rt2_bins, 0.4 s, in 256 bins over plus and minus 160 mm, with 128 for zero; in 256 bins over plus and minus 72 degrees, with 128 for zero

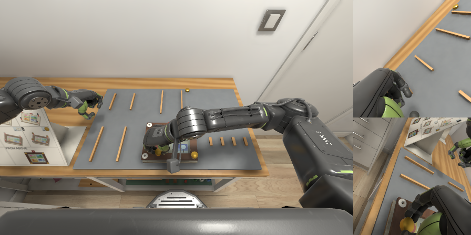R 286 69 99, -1 -1 -100, 26 97 -1, 19, tips 15 28 124, 23 62 125, 7 62 126, -11 43 56, -22 41 51. L 439 327 135, -1 0 -100, -97 25 1, 14, tips 17 -26 106, 17 -67 108, 6 -44 74, -10 -40 66, -21 -39 60. Base. Head 0 54. Camera 96 2 570, 59 0 -81, 0 -100 0

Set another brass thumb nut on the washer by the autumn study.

0 125 164 120 128 128 128 243 128 128 128 128 128 128 128 127 128 128 128 128 128 128 128 128 128 128 128 128 128 217 128 128 128 128 128 128 128 128 128 128 128 128 128 128 128 128 128 128 128 128
